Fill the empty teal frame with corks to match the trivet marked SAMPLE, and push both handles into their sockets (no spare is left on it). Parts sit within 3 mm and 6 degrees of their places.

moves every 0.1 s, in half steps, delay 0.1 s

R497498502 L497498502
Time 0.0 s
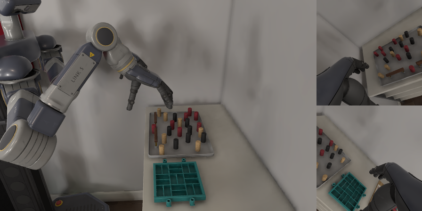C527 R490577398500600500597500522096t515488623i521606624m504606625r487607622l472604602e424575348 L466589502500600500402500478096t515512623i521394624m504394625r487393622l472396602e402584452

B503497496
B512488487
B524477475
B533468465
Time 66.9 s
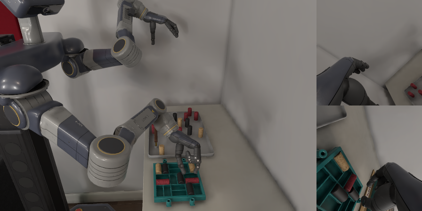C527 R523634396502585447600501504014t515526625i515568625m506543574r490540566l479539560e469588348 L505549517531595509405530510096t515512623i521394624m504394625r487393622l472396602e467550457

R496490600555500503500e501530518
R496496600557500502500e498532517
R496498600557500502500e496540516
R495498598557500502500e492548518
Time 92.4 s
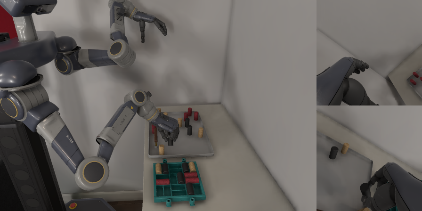C527 R509637435509600503599491489009t515530624i515562625m507545564r490541558l478541552e447620371 L492549531530595510405530508096t515512623i521394624m504394625r487393622l472396602e459556475

R500500414443496501500e514464473
R498502413443496501500e511466471
R499506415444494503500e505470469
R500510417446496504500e502474471
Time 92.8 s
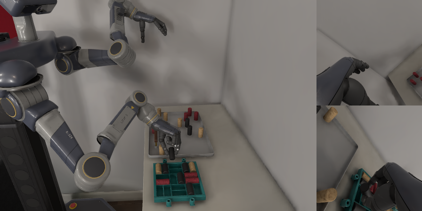C527 R509637414508592461599489497009t515530624i515562625m507545564r490541558l478541552e449612365 L492549531530595510405530508096t515512623i521394624m504394625r487393622l472396602e459556475

R498514429454496501500e497480476
R499516447465496500500
R499514470479498500500
R498510489
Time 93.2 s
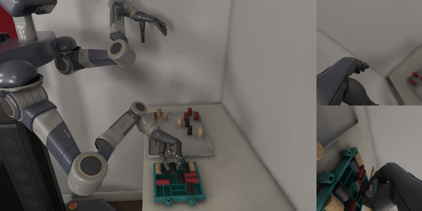C527 R509640396509572431600491504009t515530624i515562625m507545564r490541558l478541552e448608358 L492549531530595510405530508096t515512623i521394624m504394625r487393622l472396602e459556475

R497504499498500501500
hold
hold
hold
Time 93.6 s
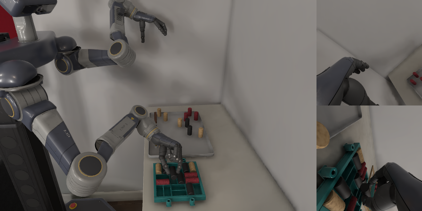C527 R509641396509570429600492504009t515530624i515562625m507545564r490541558l478541552e448608358 L492549531530595510405530508096t515512623i521394624m504394625r487393622l472396602e459556475

hold
R501500502502504499500
R502504503501506497500
R501510502
R498514501t501505499i500495499r500501500
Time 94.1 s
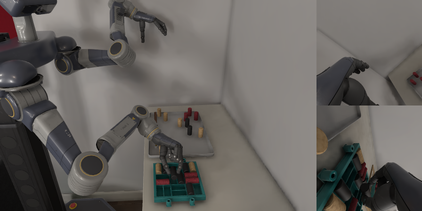C527 R510642396507571430600491501009t515530624i515562625m507545564r490541558l478541552e449608360 L492549531530595510405530508096t515512623i521394624m504394625r487393622l472396602e459556475

R498512501t500502500i500498500
R498510501t500499500i500501500r500499500
R497506499t500498500i500502500r500499500
R497502499t500497500i500503500
